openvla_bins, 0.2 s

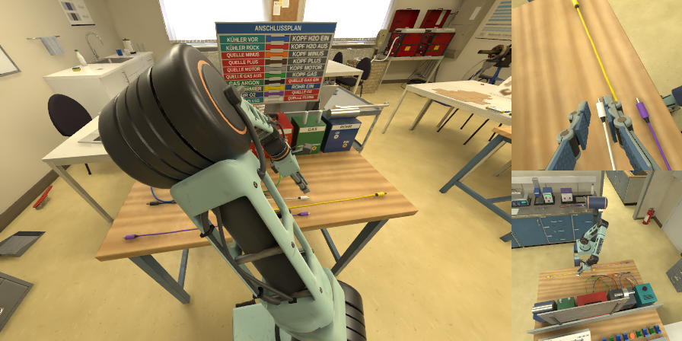R 181 56 643, 56 60 57, 5 66 -75, 24. Base. Head -9 41. Camera 546, 0 -75 -66

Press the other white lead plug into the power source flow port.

128 132 132 128 128 128 44 128 128 128 128 128
